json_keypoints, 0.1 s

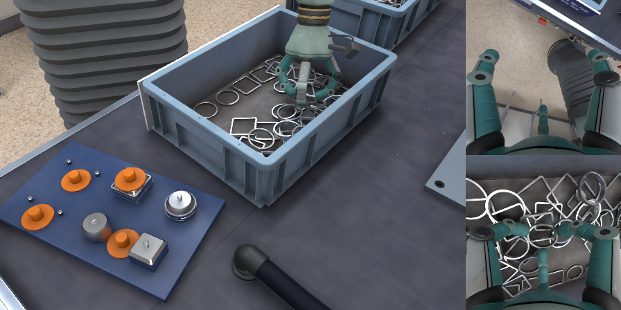R 394 -507 36, -10 -32 -94, -99 0 10, 48, tips 0 -32 133, 27 16 133, -28 16 133. L 481 108 378, 0 0 -100, 0 -100 0, 142, tips 0 82 147, 71 -41 147, -71 -41 147. Base. Camera 117 -1097 546, 15 67 -73, 98 -21 0
{"right": {"points": [405.5, -468.7, 149.0, 427.3, -507.1, 32.4, 360.0, -506.9, 39.4], "thumb": [0.0, -32.2, 132.6], "index": [27.2, 15.8, 132.8], "middle": [-27.8, 15.6, 132.8]}, "left": {"points": [481.1, 107.8, 497.6, 481.0, 26.8, 377.5, 480.8, 188.9, 377.7], "thumb": [0.0, 82.0, 146.6], "index": [71.1, -41.1, 146.5], "middle": [-71.1, -41.1, 146.5]}, "base": [0.0, 0.0, 0.000]}

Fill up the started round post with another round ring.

{"right": {"points": [405.8, -468.8, 147.3, 419.0, -507.0, 31.6, 369.2, -506.9, 36.7], "thumb": [0.0, -27.7, 132.6], "index": [23.2, 13.3, 132.8], "middle": [-23.8, 13.6, 132.8]}, "left": {"points": [481.6, 107.5, 497.4, 481.5, 26.6, 377.4, 481.2, 188.7, 377.5]}}
